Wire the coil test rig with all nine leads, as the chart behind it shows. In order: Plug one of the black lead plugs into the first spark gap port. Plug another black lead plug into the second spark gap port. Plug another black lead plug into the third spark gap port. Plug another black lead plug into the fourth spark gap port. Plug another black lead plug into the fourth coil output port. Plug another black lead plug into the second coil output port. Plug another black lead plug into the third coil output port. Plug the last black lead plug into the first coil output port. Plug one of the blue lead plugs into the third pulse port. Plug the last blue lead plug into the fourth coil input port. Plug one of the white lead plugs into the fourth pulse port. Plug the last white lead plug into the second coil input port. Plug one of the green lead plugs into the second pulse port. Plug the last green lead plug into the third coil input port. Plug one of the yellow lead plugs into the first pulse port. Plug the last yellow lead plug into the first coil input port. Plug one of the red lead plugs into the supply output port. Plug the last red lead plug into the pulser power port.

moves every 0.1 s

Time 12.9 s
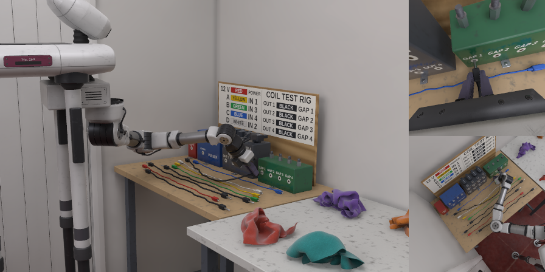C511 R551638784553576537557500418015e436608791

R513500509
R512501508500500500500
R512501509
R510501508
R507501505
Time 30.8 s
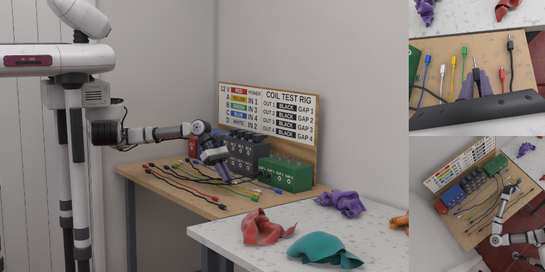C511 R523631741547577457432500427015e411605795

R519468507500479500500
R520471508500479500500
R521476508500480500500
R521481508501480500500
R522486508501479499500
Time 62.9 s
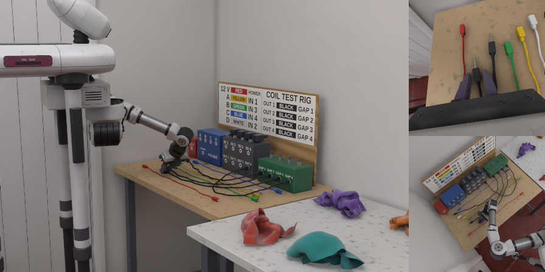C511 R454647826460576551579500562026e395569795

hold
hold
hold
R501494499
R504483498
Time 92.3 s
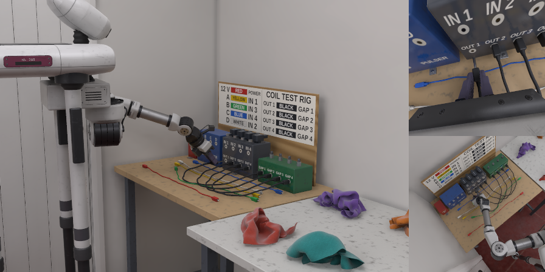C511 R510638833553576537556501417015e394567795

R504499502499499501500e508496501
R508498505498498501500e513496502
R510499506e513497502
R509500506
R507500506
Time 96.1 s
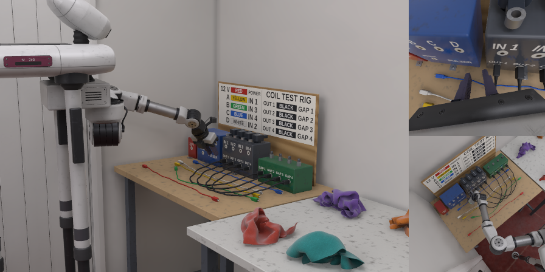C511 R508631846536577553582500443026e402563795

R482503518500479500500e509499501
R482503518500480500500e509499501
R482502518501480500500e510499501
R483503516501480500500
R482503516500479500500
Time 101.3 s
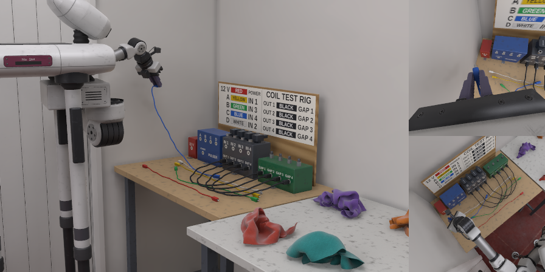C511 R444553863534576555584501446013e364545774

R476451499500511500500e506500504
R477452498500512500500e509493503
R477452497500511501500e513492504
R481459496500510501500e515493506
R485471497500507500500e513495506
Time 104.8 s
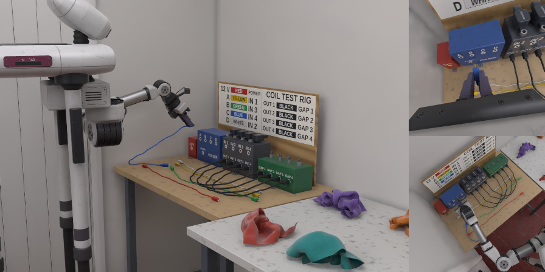C511 R483603858552576539559501419013e379583791

R529544500500502500500
R525537503
R519527506500501500500
R513520506
R507511504500501500500
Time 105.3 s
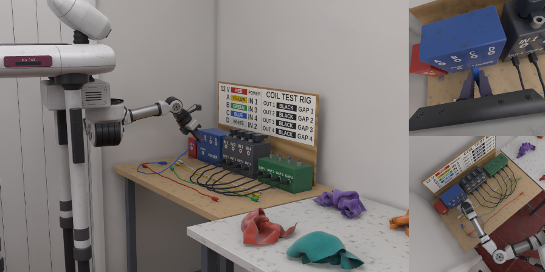C511 R495620860553576537557500418013e387590793

hold
R500500500
hold
R500500500
hold
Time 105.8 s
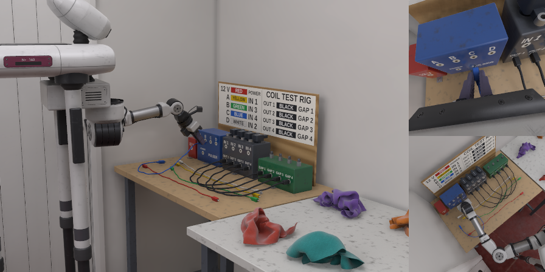C511 R495621860553576537557501418013e388591794

hold
hold
R505500503
R509499506501499499500
R512499508
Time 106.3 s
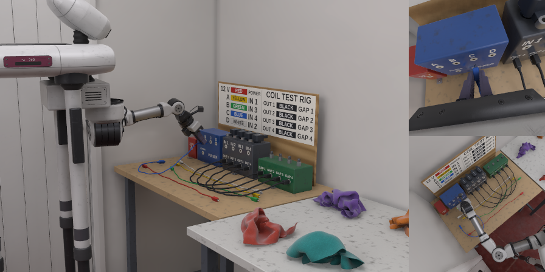C511 R497621861553576537557500418013e390591794

R510500508
R509500506
R508499506
R509500506
R509500507
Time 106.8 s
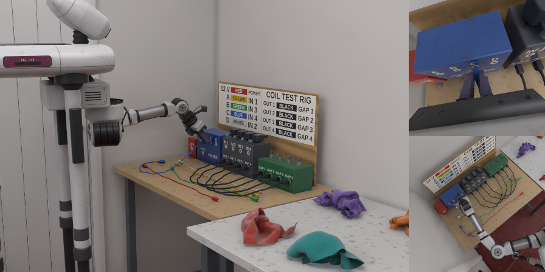C511 R501621864553577537557500418013e395590795

R507500505501499499500
hold
R502500502
R499500500
hold
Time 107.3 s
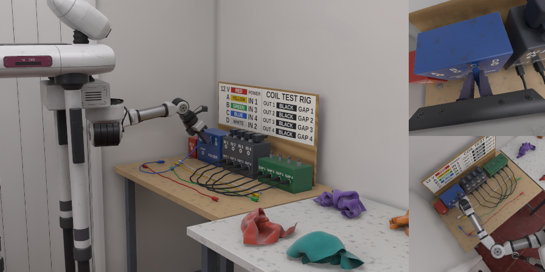C511 R501621864553576538558500418013e395590795

hold
R499500500500500500513
hold
hold
hold
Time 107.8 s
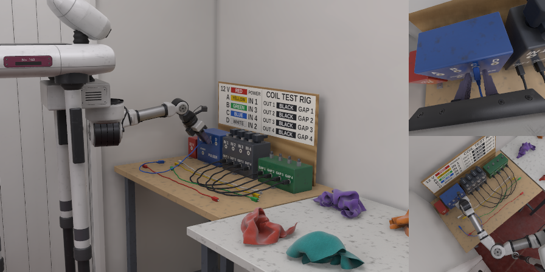C511 R501621864553576538558501418026e394590795

R499498499
R494489497
R487479495500501500500
R476477493500507500500
R466482492500513500500
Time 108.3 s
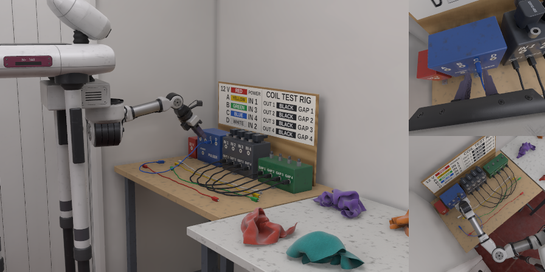C511 R494614862555576535553501415026e389588794

R458490493500517500500e468511488
R454495493500519500500
R455500494500519500500
R457505494500519500500
R461515494499519500500
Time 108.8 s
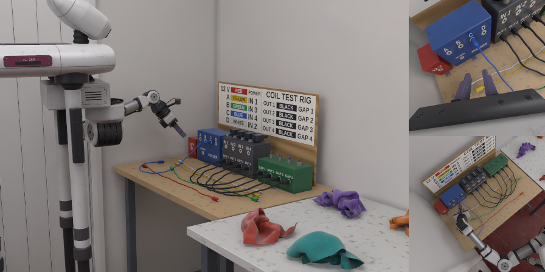C511 R471613858563576517523502403026e375594788

R463524494499520500500
R465534494500520500500
R468538495500519500500
R475535496500515501500
R483526497500511501500
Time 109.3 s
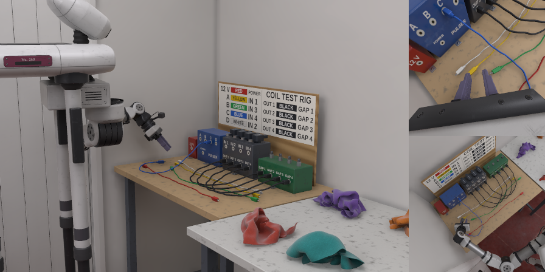C511 R456629856565576497493502400026e371603784

R491514498500506500500
hold
hold
hold
hold
R496484502500494501500
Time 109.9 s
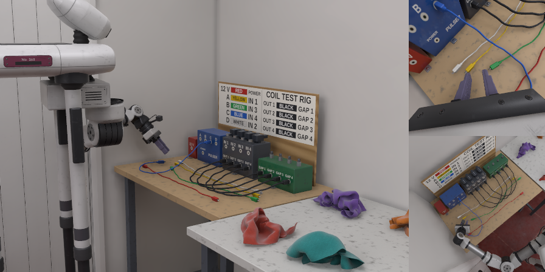C511 R454632855565576494489502401026e371605783

R492467505500487501500
R488455508500482500500
R487457508500481500500
R487468509500480500500
R487484508500480500500
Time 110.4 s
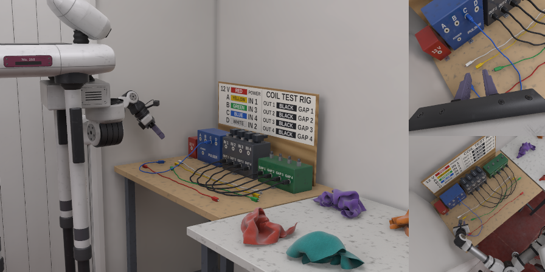C511 R449613859563576513518502402026e363596781

R487505508500480500500
R486523508500480500500
R487539508500480500500
R487546507500481500500
R489542505500484500500
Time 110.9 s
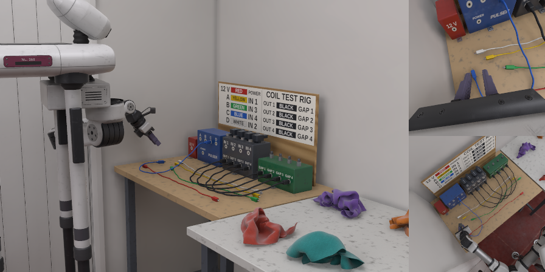C511 R442626863555577534551501414026e356601774

R491531504500488500500
R495517502500493500500
hold
hold
hold
hold
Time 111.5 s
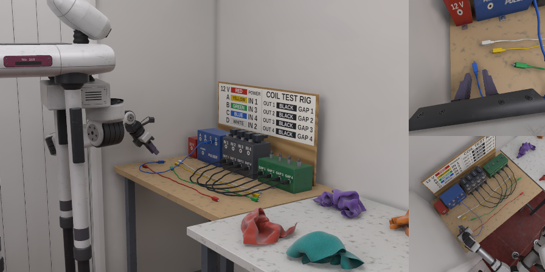C511 R440634864551576540561501421026e355605771

R506510508
R512519515500501500500
R514524516
R510521512
R507519507
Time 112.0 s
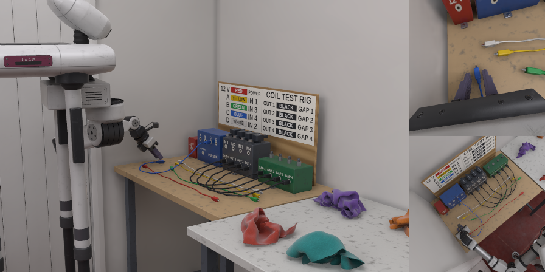C511 R444642870551576539560501420026e360608775

R504517504
R502511502
hold
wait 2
R500500500500500500474
hold
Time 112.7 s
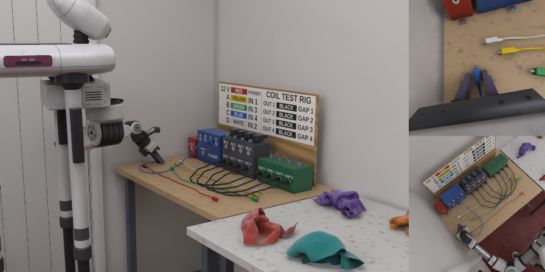C511 R445647871551576539560501420026e362610776

hold
hold
hold
hold
R500494499
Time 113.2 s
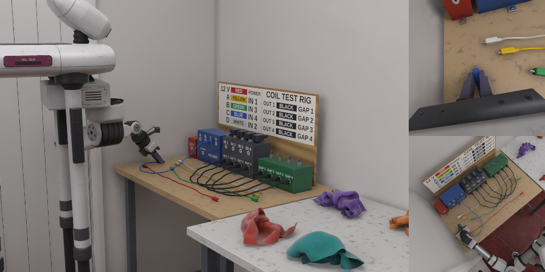C511 R445647871551576539560501420013e362610776

R501482497
R505468493
R511456488
R518452483
R523452481500501500500
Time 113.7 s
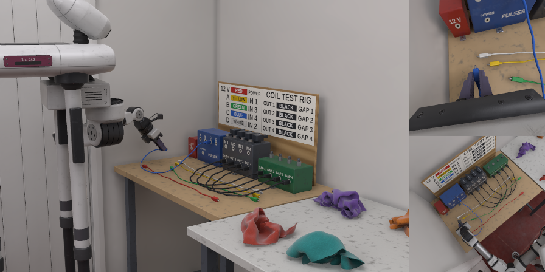C511 R451628865551576540560501420013e360602777

R528457477
R533463473e507483509
R539474469500501500500
R542485466
R543493465
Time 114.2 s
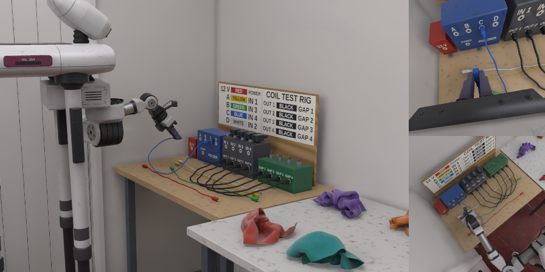C511 R469614850551576539559502419013e364594782

R543497464500501500500
R544499464
R545500463
R545500463
R544500463500501500500
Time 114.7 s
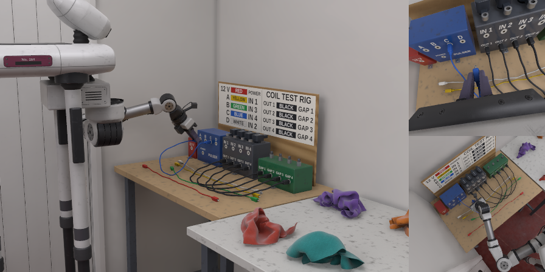C511 R492613831552576538558501419013e375591789

R544501464
R544500464
R544500464500501499500
R544500464
R544502464
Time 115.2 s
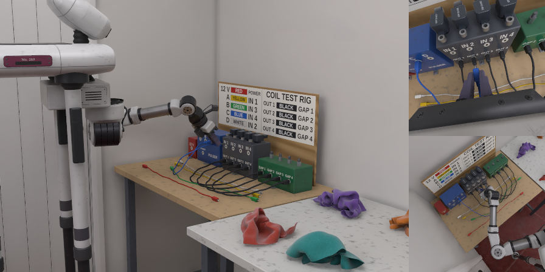C511 R515614813553576538557501418013e394588795

R544503463500501500500
R542507468
R538512477
R530515488
R521517498
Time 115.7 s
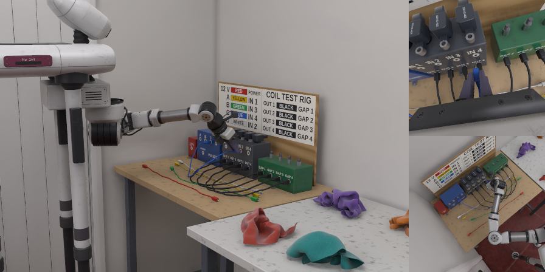C511 R534619801553576537556501417013e415589797

R512513502
R505507502
hold
hold
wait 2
R505499504
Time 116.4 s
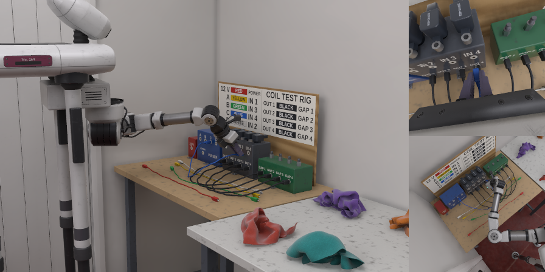C511 R536622802553576537556501417013e417590797

R510498507500499500500
R512499508
R511500507
R509500506
R509499505
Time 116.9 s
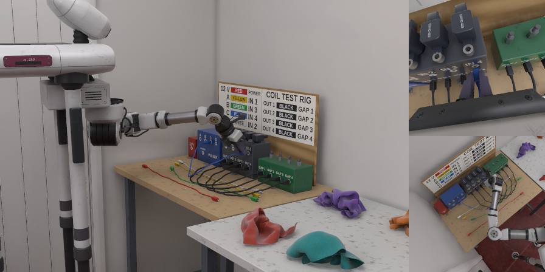C511 R541621805553576537557501418013e422590797

R509501507
R510501507
hold
hold
R505501505
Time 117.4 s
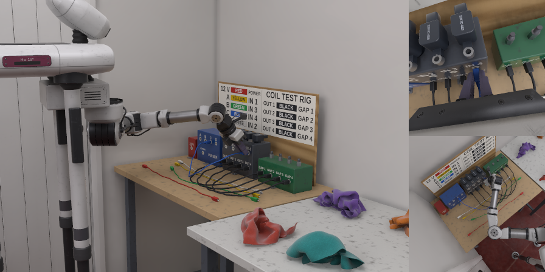C511 R541621805551578536557501418013e424589797

R502501503
R502501502
hold
hold
R503501503502500497500
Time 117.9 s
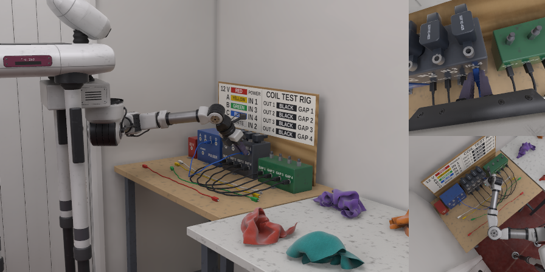C511 R541621805553576537557501418013e423590797

R504502504504500494500
R505502505505500492500
R506502505505500493500
R506502505
R506501505
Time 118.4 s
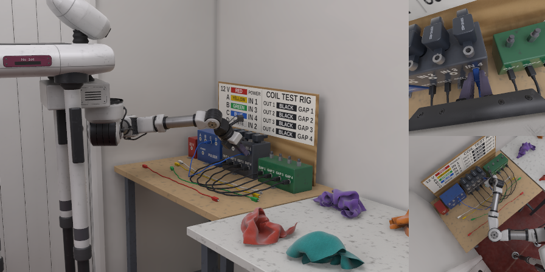C511 R542622806559570541557501418013e420593797

hold
R505501505501500498500
R502501503
R499501501
R499501500
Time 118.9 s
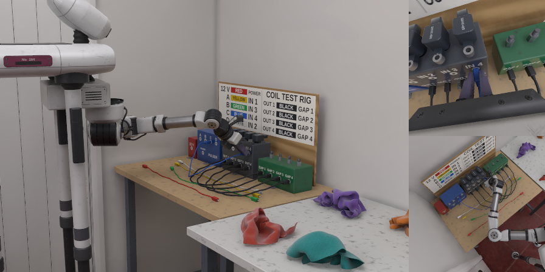C511 R542622806560569541557500418013e419593797

hold
hold
R499501500500499500513
hold
hold
hold
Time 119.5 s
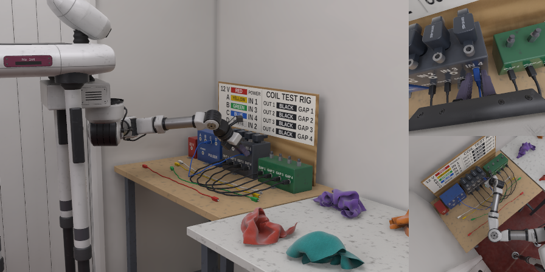C511 R542622806560568542557501418026e419594797

hold
hold
R498493499
R492481499500499500500
R485469503500495500500
R479461511499487500500e493473503
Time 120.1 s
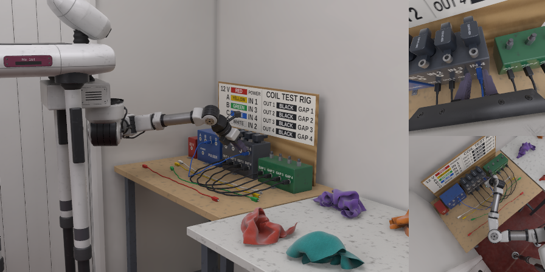C511 R538615806558568544560500420026e417591797

R476459519498482501500e498473502
R474461524498481501500e498474501
R473467527498480501500
R471474530499480500500
R468481532499480501500
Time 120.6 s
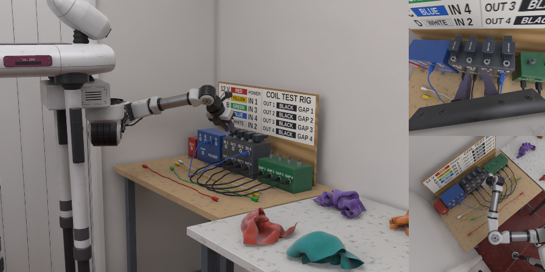C511 R525597818541570558582498443026e415578798

R465488535499480501500
R463493537499479501500
R463497538499479500500
R462500538498480500500
R461501538498480501500
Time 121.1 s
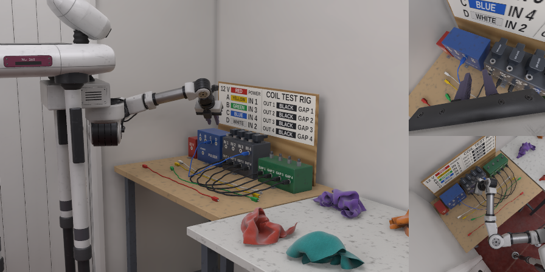C511 R506594836518572567597498476026e409575798

R462502536499480501500
R464506534499479501500
R467512532499480500500
R469519529499480501500
R472527525498480501500
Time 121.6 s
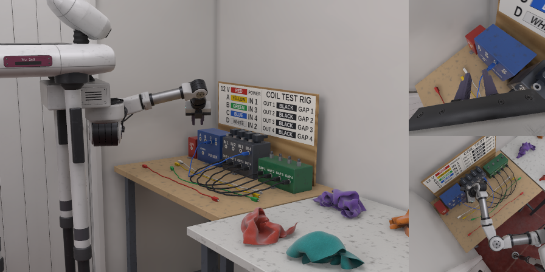C511 R488598853494574567599498512026e406576797

R475534521498480501500e506508501
R477541519499480500500e507504501
R478545518499480500500
R480547516499481500500
R484548513499484501500
